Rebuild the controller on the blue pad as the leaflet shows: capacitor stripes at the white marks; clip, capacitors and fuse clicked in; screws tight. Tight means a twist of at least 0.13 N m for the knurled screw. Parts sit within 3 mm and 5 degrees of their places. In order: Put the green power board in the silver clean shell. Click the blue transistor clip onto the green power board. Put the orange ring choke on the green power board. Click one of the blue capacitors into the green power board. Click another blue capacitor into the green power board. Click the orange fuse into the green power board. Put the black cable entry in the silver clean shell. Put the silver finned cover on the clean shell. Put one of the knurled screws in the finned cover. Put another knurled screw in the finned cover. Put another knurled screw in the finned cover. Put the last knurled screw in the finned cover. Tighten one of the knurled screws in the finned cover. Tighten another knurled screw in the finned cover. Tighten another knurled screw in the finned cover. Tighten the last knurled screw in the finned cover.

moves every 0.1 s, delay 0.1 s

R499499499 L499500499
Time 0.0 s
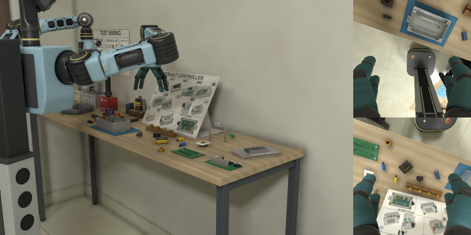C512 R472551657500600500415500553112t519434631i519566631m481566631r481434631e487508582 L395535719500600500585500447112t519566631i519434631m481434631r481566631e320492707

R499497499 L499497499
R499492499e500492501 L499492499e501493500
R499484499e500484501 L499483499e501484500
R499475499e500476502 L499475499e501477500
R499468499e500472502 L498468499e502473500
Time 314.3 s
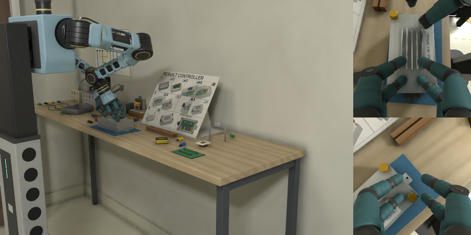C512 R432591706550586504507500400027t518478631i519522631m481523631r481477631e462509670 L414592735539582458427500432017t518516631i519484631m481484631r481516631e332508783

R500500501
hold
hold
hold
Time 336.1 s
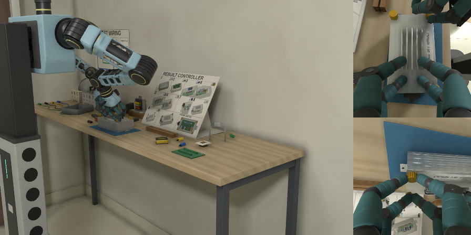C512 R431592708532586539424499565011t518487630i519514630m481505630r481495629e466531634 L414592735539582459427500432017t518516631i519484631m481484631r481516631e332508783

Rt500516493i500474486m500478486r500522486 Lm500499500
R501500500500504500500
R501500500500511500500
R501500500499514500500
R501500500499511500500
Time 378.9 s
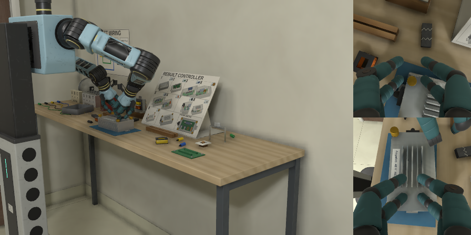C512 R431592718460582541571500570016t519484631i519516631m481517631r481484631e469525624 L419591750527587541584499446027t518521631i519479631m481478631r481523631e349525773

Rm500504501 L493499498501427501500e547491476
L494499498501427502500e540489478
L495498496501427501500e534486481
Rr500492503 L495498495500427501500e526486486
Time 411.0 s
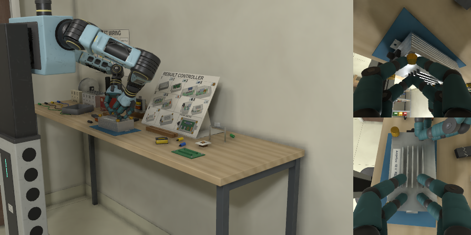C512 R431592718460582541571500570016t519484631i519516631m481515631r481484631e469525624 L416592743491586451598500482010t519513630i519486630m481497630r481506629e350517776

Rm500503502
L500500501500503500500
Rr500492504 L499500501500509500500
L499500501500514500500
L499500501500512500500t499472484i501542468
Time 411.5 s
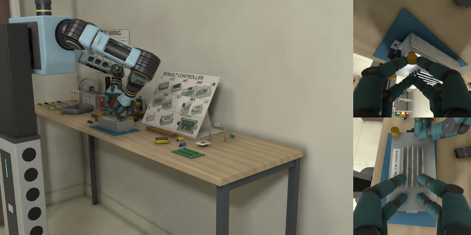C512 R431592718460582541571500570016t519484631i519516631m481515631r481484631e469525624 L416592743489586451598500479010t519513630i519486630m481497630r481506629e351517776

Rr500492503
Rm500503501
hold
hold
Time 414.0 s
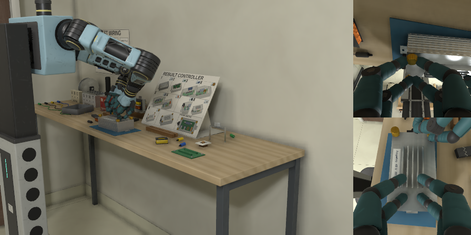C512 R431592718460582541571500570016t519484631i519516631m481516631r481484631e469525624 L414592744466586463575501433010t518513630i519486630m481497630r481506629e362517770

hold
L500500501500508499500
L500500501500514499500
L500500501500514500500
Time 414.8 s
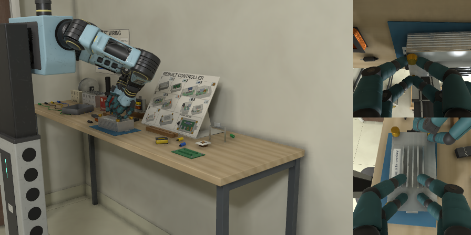C512 R431592718460582541571500570016t519484631i519516631m481516631r481485631e469525624 L414592745461586468564500423010t518513630i519486630m481497630r481506629e365516768

hold
L500500501500504499500
Rr500489503 L500500501500512499500
L500500501500515500500
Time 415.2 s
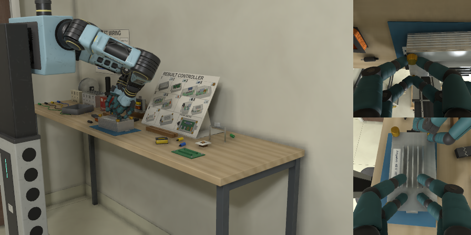C512 R431592718460582541571500570016t519484631i519516631m481516631r481484631e469525624 L414592745461586468563500423010t518513630i519486630m481497630r481506629e365516768

hold
hold
Rr500488503
hold
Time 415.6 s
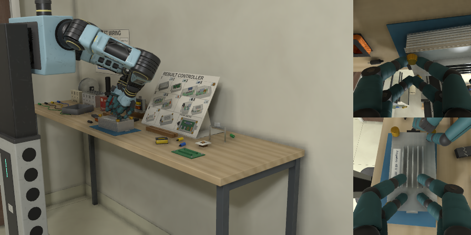C512 R431592718460582541571500570016t519484631i519516631m481516631r481484631e469525624 L414592745457586473553501416010t518513630i519486630m481497630r481506629e367516767

hold
L500500501500509499500
Rm500506502 L500500501500515499500
L500500501500514500500
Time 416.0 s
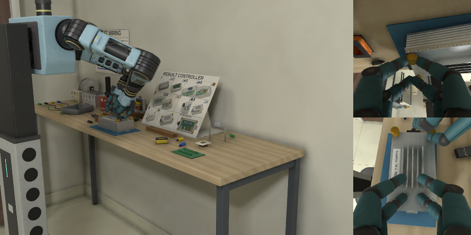C512 R431592718460582541571500570016t519484631i519516631m481516631r481484631e469525624 L414592745456587476549500413010t518513630i519486630m481497630r481506629e367516767

Lt500473485i501542467
hold
hold
Rr500488504
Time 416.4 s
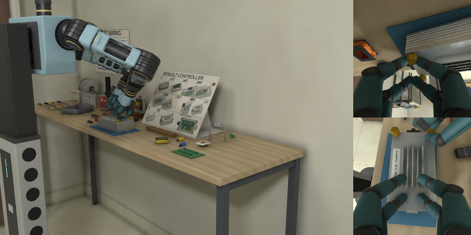C512 R431592718460582541571500570016t519484631i519516631m481516631r481484631e469525624 L414592746454586480541501409010t518513630i519487630m481497630r481506629e369516765

hold
L501500501500505500500
L500500501500512500500
L500500501500515500500
Rm500507502
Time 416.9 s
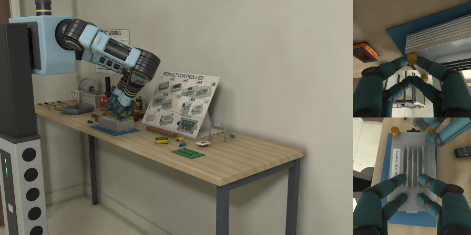C512 R431592718460582541571500570016t519484631i519516631m481516631r481484631e469525624 L414592746453586482536501407010t519513630i519486630m481497630r481506629e370515765

hold
hold
hold
L500500501500509499500
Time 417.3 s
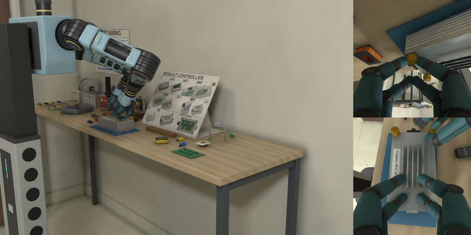C512 R431592718460582541571500570016t519484631i519516631m481516631r481484631e469525624 L413592746451586487528501404011t519513630i519486630m481497630r481506629e371515764

L500500501500515499500
L500500501500514500500
L500500501500509500500
hold
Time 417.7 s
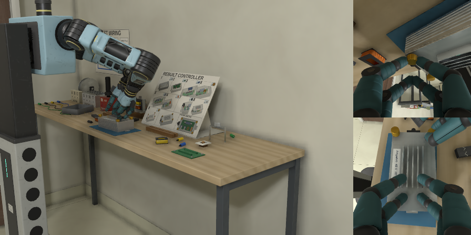C512 R431592718460582541571500570016t519484631i519516631m481516631r481484631e469525624 L413592747450587493515501401010t519513630i519486630m481497630r481506629e371515764

hold
Rr500487503
hold
L500500500500505500500
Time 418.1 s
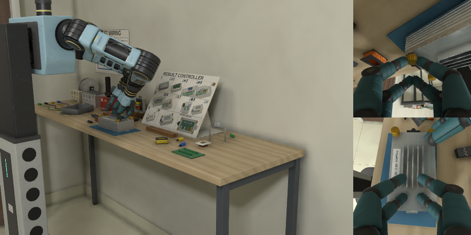C512 R431592718460582541571500570016t519484631i519516631m481516631r481484631e469525624 L413592747450587494513501401010t519513630i519486630m481497630r481506629e372514763

L500500501500512500500i501542466
L500500501500515500500
hold
Rm500508503
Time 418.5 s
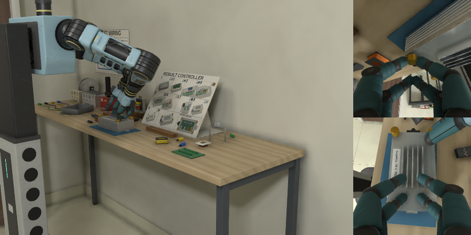C512 R431592718460582541571500570016t519484631i519516631m481516631r481484631e469525624 L413592747450587498504501400010t519513630i519486630m481497630r481506629e372514763

Rr500487504
hold
hold
L501500501500508500500
L501500501500515500500i501542466
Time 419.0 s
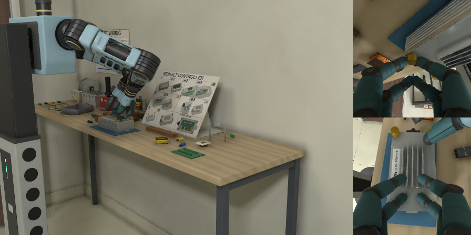C512 R431592718460582541571500570016t519484631i519516631m481515631r481484631e469525624 L413592747450587501500501400010t519513630i519486630m481497630r481506629e373514763

L500500501500515500500i501542466
Rm500509502 Li501542466
Li501542466
L500500500i501542466
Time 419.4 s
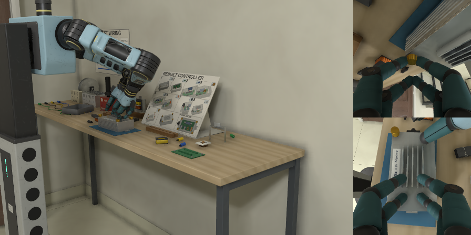C512 R431592718460582541571500570016t519484631i519516631m481515631r481484631e469525624 L413592748450587507487501401010t519513630i519486630m481497630r481506629e374513762

Li501542466
Li502542466
Lt499486494i501525486m500522486r500478487
Lt500499500i500499500m500501500r500501500
Rr500487503 Lt500502500i500498500m500498500r500502500
Lt500504500i500497500m500496500r500504500
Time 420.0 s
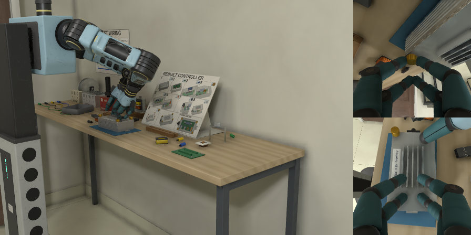C512 R431592718460582541571500570016t519484631i519516631m481516631r481484631e469525624 L414592747450587508486501401013t519514630i519484631m481496630r481508630e374513762

Lt500509500i500494500m500487500r500510500
Lt500510501i500492500m500485501r500511501
Rm500508502 Lt499510501i500496500
Lt499508501i500499500r500506501
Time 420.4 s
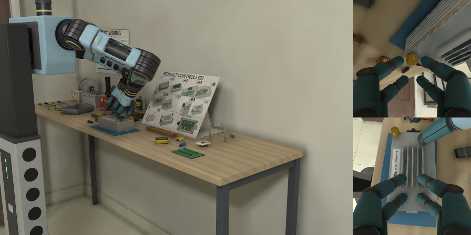C512 R431592718460582541571500570016t519484631i519516631m481516631r481484631e469525624 L414592748451587508485501401026t519521630i519479631m481486631r481516630e374513762

Lm500496500
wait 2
Lt500500501
Lt500499501
Lt500498501
L499500500500498500500t500498500
L499500500500489500500t500498500
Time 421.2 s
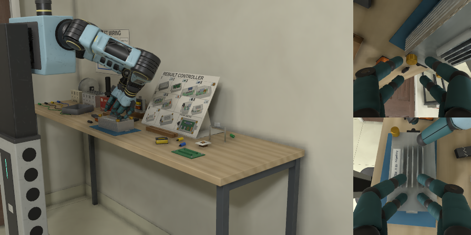C512 R431592718460582541571500570016t519484631i519516631m481516631r481484631e469525624 L414592748451587508485500401034t518528632i519478631m481478631r481521631e374513762

L500499499500476500500t500497499
L500498498500458500500e491503508
L501498496500443500500t501498500
L501499496500433500500t500497500
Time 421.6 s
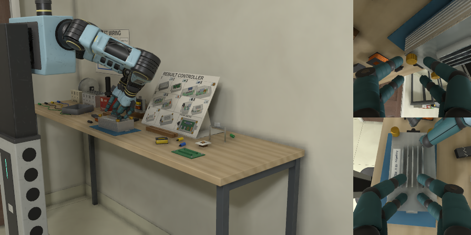C512 R431592718460582541571500570016t519484631i519516631m481516631r481484631e469525624 L414592747450587496508500400030t518525631i519478631m481478631r481521631e372514763

Rr500487504 L502499496500429500500
L503499497499428500500t500498500
L504499498499427500500
L505499499499427499500
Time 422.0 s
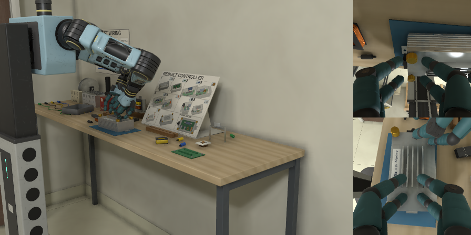C512 R431592718460582541571500570016t519484631i519516631m481516631r481484631e469525624 L415591744468587463576501435028t518522631i519478631m481478631r481521631e362516771

L505499499499427499500e443496524
Rm500507503 L505499500499427499500
L505500501499429499500
L504500501498439499500
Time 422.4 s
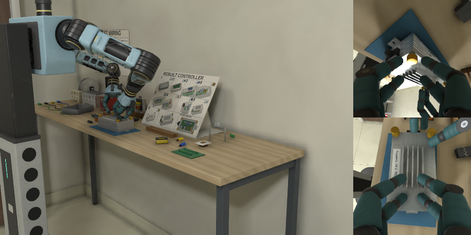C512 R431592718460582541571500570016t519484631i519516631m481517631r481484631e469525624 L417592744506588452599500513027t519522631i519478631m481478631r481521631e344515779

Rm500507502 L503500500498453499500
L502500499498471499500
L501500499499486499500
hold
